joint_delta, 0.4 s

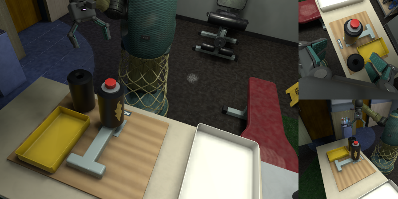R joints 142 50 60 107 120 63 14, 728 -179 353, 37 34 -87, 60 -80 -7, 112. Torso joints 537. Camera 1414 43 778, -71 2 -71, -7 99 9

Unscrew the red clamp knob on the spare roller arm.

R462357485348566608540500
